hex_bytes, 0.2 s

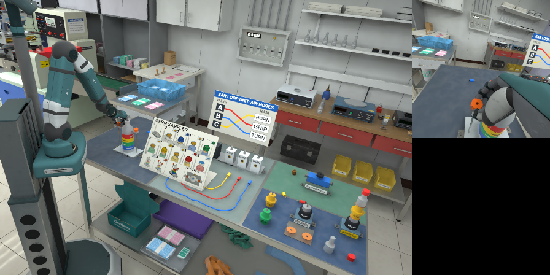R -475 753 1528, -27 88 38, 81 0 58, 17, tips 14 31 124, 23 65 125, 5 61 123. Base. Camera 1786, 4 47 88, 100 -9 0

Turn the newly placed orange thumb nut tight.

80580080682A7C27D0F637B26A889981689A836801866827800800800
